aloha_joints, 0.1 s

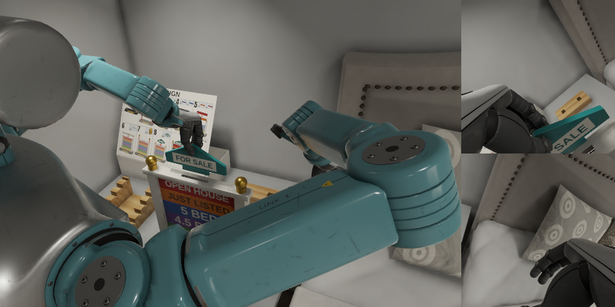R joints 121 44 -123 105 74 -69 89, 523 -251 1099, -11 5 -99, 90 -42 -12, 42, tips 15 18 124, 24 75 125, 6 76 125. L joints 104 27 -93 120 60 -99 108, 454 85 1134, 5 -1 -100, -96 -28 -5, 3, tips 15 -37 124, 24 -55 126, 6 -56 125. Torso joints 390. Base. Camera -51 -478 1613, 63 55 -55, 63 -78 -6
[1.807, 0.466, -1.624, 2.089, 1.048, -1.721, 1.877, 0.03, 0.015, -0.037, 0.124, 0.024, -0.055, 0.126, 0.006, -0.056, 0.125, 2.106, 0.760, -2.141, 1.835, 1.287, -1.209, 1.559, 0.44, 0.015, 0.018, 0.124, 0.024, 0.075, 0.125, 0.006, 0.076, 0.125, 0.390, 0.000, 0.000, 0.000]

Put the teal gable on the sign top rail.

[1.803, 0.467, -1.626, 2.098, 1.045, -1.724, 1.885, 0.00, 0.016, -0.052, 0.119, 0.023, -0.047, 0.124, 0.006, -0.049, 0.122, 2.106, 0.760, -2.141, 1.836, 1.287, -1.209, 1.559, 0.44, 0.015, 0.018, 0.124, 0.024, 0.075, 0.125, 0.006, 0.075, 0.125, 0.390, 0.000, 0.000, 0.000]
